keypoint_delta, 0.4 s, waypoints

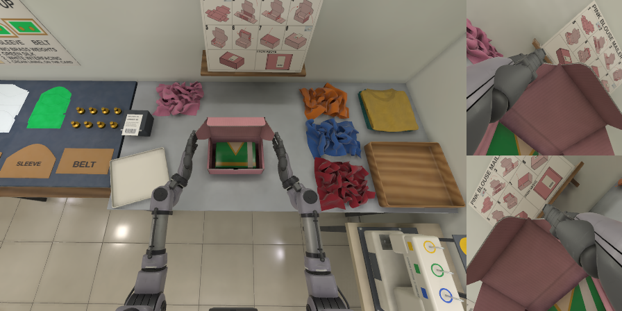R 114 674 270, -91 0 41, 41 0 91, 28, tips 55 104 74, 30 142 99, 5 153 103, -20 141 102, -44 122 85. L -98 672 275, 92 1 38, 38 0 -92, 29, tips 55 -104 74, 30 -143 97, 5 -153 102, -20 -144 99, -44 -122 85. Base. Head 0 69. Camera 1654, 0 93 36, 100 0 0

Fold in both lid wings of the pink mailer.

R491500491495499479492499490t501500500i500501498m500501499r500502495l500499501 L509501491501498486510498480t500500500i500505502m500498497r501501501l500500501 B500500500 E499500
